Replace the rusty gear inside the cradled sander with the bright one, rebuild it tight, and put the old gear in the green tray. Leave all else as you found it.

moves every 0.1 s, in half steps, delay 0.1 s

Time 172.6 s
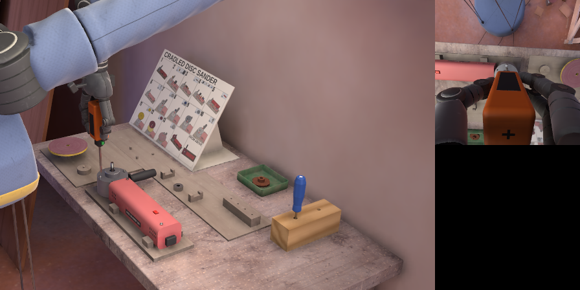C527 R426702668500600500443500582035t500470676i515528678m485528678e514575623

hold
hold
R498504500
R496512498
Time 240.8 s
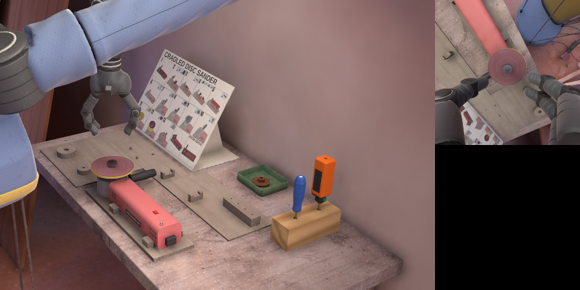C527 R434699673499600500400499499071t500452676i515546677m485546677e518573617

R498494500
hold
hold
R496498500
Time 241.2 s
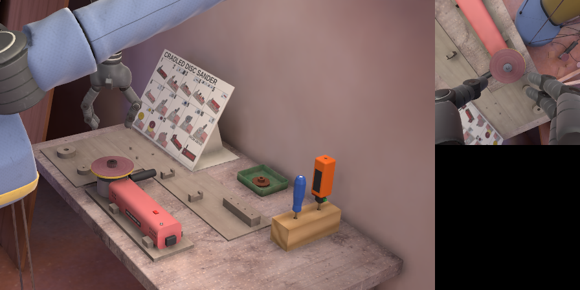C527 R434698673499600500400499499070t500453675i515546677m485546677e518573616

hold
hold
hold
hold
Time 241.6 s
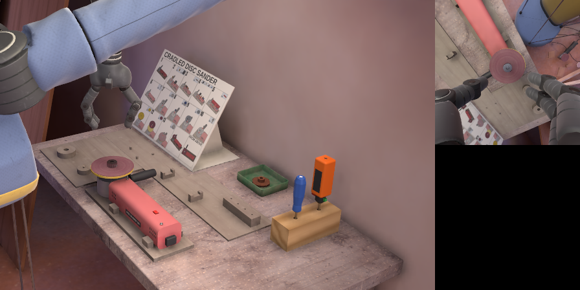C527 R434698673499600500400499499070t500453675i515546677m485546677e518573617

hold
hold
hold
hold
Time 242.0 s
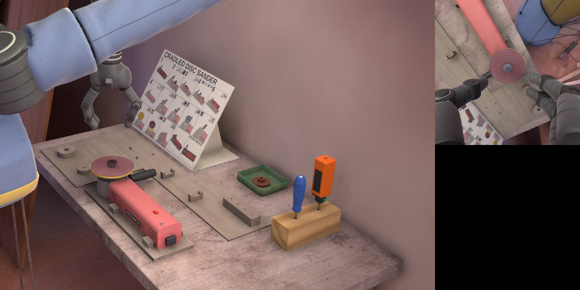C527 R434698673499600500400499499070t500453675i515546677m485546677e518573617

done
